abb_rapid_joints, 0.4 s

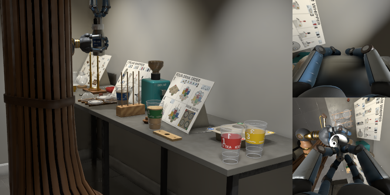R joints 26 124 -97 118 118 -69 173, 519 19 600, 1 0 -100, 3 -100 0, 23, tips 0 -24 178, 19 -9 176, 8 19 176, -22 10 177. L joints 76 -45 -47 128 60 -87 139, 566 3 421, 70 -72 2, 50 50 70, 35, tips 0 32 175, 21 6 170, -5 -23 170, -22 -8 170. Torso joints 547. Base. Camera -1830 -1470 604, 88 43 -19, 44 -90 1
T_ROB_R: MoveAbsJ [26.0,124.1,-97.2,117.6,117.8,-69.3,172.9], vmax, fine, tool0;
T_ROB_R: g_MoveTo 23.4;
T_ROB_R: Set_thumb [0.0,-23.8,178.2];
T_ROB_R: Set_index [19.1,-9.3,176.0];
T_ROB_R: Set_middle [7.8,19.3,176.4];
T_ROB_R: Set_ring [-22.2,9.6,177.5];
T_ROB_L: MoveAbsJ [76.1,-44.5,-46.7,128.3,60.2,-86.8,138.7], vmax, fine, tool0;
T_ROB_L: g_MoveTo 35.1;
T_ROB_L: Set_thumb [0.0,31.6,175.3];
T_ROB_L: Set_index [20.9,5.8,170.1];
T_ROB_L: Set_middle [-5.2,-23.1,170.3];
T_ROB_L: Set_ring [-21.9,-8.0,169.8];
Set_torso [547.4];
Set_base [0.0,0.0,0.0];

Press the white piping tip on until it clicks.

T_ROB_R: MoveAbsJ [27.1,123.6,-93.8,116.9,118.6,-72.5,172.9], vmax, fine, tool0;
T_ROB_R: g_MoveTo 25.1;
T_ROB_R: Set_thumb [0.0,-24.5,177.5];
T_ROB_R: Set_index [20.0,-8.8,175.5];
T_ROB_R: Set_middle [7.6,20.3,176.4];
T_ROB_R: Set_ring [-23.3,8.5,177.3];
T_ROB_L: MoveAbsJ [76.0,-44.6,-46.9,128.6,59.5,-86.8,139.1], vmax, fine, tool0;
T_ROB_L: g_MoveTo 20.3;
T_ROB_L: Set_thumb [-2.0,12.7,165.4];
T_ROB_L: Set_index [5.7,-4.1,163.8];
T_ROB_L: Set_middle [2.9,-4.6,161.7];
T_ROB_L: Set_ring [-4.0,3.0,161.4];
Set_torso [548.4];
Set_base [0.1,0.1,0.0];
